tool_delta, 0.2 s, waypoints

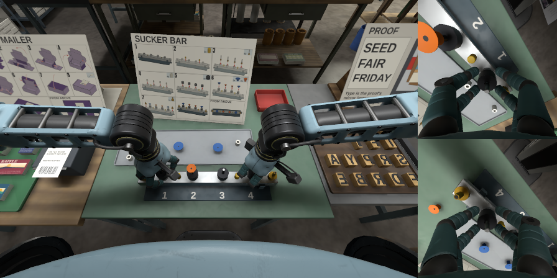R 132 476 187, 0 100 0, -72 0 -69, 25, tips 19 -21 131, 19 21 131, -19 21 131, -19 -21 131. L -138 476 187, 0 100 1, -64 0 -77, 26, tips 18 21 131, 19 -21 131, -19 -21 131, -19 21 131. Base. Head 0 57. Camera 560, 0 84 54, 100 0 0

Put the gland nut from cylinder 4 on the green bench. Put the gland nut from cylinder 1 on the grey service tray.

R500501500500500563490t500506500i500496500m500496500r500504500 L499500500500500563490t500495499i500504500m500504500r500496500 B500500500 E499500
